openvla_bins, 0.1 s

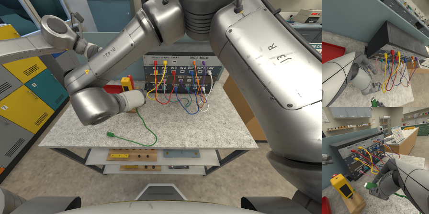R -126 -41 495, -26 1 96, 93 -28 26, 7, tips 15 32 135, 17 62 136, 7 49 68, -11 47 60. L -183 -192 502, 85 52 10, -1 21 -98, 16, tips 15 -28 134, 16 -74 135, 7 -47 81, -11 -43 71. Base. Head 0 48. Camera 1413, 0 -67 -74

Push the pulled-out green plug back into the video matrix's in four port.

138 119 117 128 134 136 1 128 128 128 128 128 128 128 128 128 128 128 128 128 128 128 128 128 128 39 128 128 128 128 128 128 128 128 128 128 128 128 128 128 128 128 128
